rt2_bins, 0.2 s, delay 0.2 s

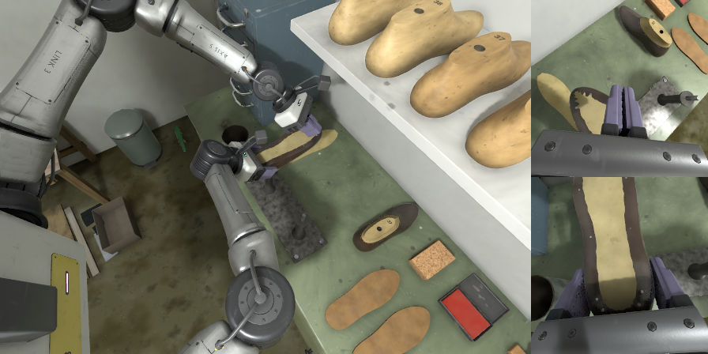R 513 242 1041, 75 12 -65, 16 -99 1, 70. L 652 237 1118, 53 -46 -71, -66 -75 0, 2. Base. Camera 398 -128 1645, 15 46 -87, 93 -36 -3

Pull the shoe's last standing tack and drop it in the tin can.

0 123 129 129 127 128 124 97 124 134 131 128 128 128 255 128 128 128
